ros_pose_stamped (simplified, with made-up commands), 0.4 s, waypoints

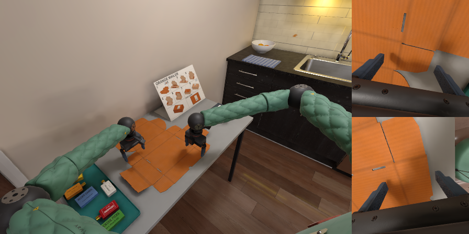R 735 -29 46, 3 0 -100, -93 -36 -3, 103. L 860 288 45, 1 -2 -100, -38 92 -3, 109. Base. Camera 130 330 816, 73 -31 -61, -41 -91 -4
right_pose: {position: {x: 0.7348, y: -0.0294, z: 0.0457}, orientation: {x: -0.824, y: 0.567, z: -0.013, w: 0.011}}
right_gripper: {position: 0.1027}
left_pose: {position: {x: 0.8597, y: 0.2878, z: 0.0445}, orientation: {x: -0.194, y: 0.981, z: -0.013, w: 0.002}}
left_gripper: {position: 0.1087}
base: {forward: 0.0000, left: 0.0000, turn_left: 0.000}

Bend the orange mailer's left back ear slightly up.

right_pose: {position: {x: 0.7322, y: -0.0284, z: 0.0447}, orientation: {x: -0.831, y: 0.556, z: -0.007, w: 0.009}}
left_pose: {position: {x: 0.8599, y: 0.2877, z: 0.0444}, orientation: {x: -0.194, y: 0.981, z: -0.013, w: 0.002}}
base: {forward: -0.0001, left: 0.0001, turn_left: 0.000}
